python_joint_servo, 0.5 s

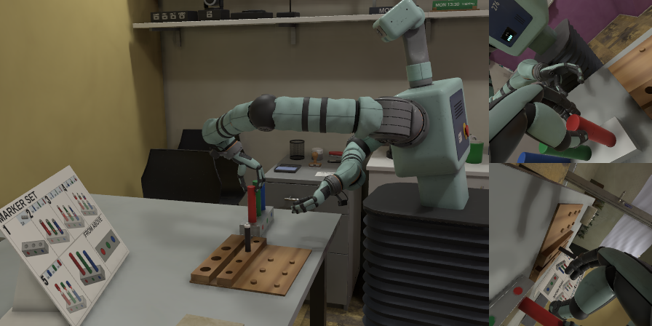R joints 61 25 -87 117 -7 -60 18, 388 129 96, 90 28 -34, -30 95 0, 44, tips 13 11 104, 20 67 105, 6 68 105. L joints 99 45 -99 63 -78 114 16, 517 168 147, -3 0 -100, 92 39 -3, 19, tips 13 -21 104, 20 -53 105, 5 -53 105. Torso joints 195. Base. Camera -231 1541 610, 48 -85 -24, -88 -48 -3
right.servo_j([1.072, 0.435, -1.525, 2.043, -0.115, -1.047, 0.323])
right.gripper.move(0.044)
right.move_thumb(0.013, 0.011, 0.104)
right.move_index(0.020, 0.067, 0.105)
right.move_middle(0.006, 0.068, 0.105)
left.servo_j([1.727, 0.777, -1.731, 1.108, -1.368, 1.982, 0.285])
left.gripper.move(0.019)
left.move_thumb(0.013, -0.021, 0.104)
left.move_index(0.020, -0.053, 0.105)
left.move_middle(0.005, -0.053, 0.105)
torso.move(0.195)
base.move(0.000, 0.000, 0.000)

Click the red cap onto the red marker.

right.servo_j([1.072, 0.435, -1.525, 2.044, -0.115, -1.048, 0.322])
left.servo_j([1.801, 0.821, -1.724, 1.153, -1.369, 2.038, 0.296])
left.gripper.move(0.034)
left.move_thumb(0.013, -0.012, 0.104)
left.move_index(0.021, -0.064, 0.106)
left.move_middle(0.005, -0.064, 0.105)
